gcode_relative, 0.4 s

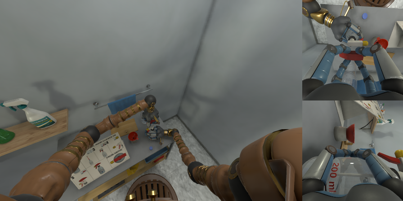R 565 -24 85, 18 98 -6, 72 -9 69, 4, tips 0 -18 174, 5 -4 173, -5 5 173, -19 2 171. L 577 -73 252, 1 -1 -100, -93 38 -1, 31, tips 0 26 177, 24 3 177, -2 -25 177, -25 -3 177. Base. Camera 116 -12 1037, 67 -9 -74, -14 -99 0

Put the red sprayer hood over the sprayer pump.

T1 G91 G1 X0.0 Y0.0 Z0.0 A0.0 B0.0 C0.0 S0.0
T2 G91 G1 X-8.0 Y-4.8 Z-5.0 A0.2 B-0.9 C1.0 S16.1
